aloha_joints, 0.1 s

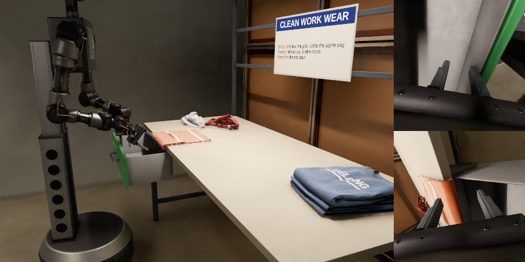R joints -20 1 -15 98 8 -27 -93, 421 -160 842, 77 13 -62, -62 -10 -78, 69. L joints -6 7 -40 91 -8 -82 -32, 277 80 768, 0 0 -100, -99 -16 0, 39. Torso joints 942. Base. Camera 348 -1890 1340, 19 95 -24, 98 -20 -1
[-0.106, 0.117, -0.702, 1.592, -0.145, -1.433, -0.552, 0.36, -0.342, 0.021, -0.270, 1.718, 0.136, -0.479, -1.626, 0.63, 0.942, 0.000, 0.000, 0.000]

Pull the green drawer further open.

[-0.115, 0.126, -0.722, 1.603, -0.136, -1.433, -0.540, 0.36, -0.343, 0.021, -0.270, 1.720, 0.137, -0.478, -1.627, 0.63, 0.942, 0.000, 0.000, 0.000]
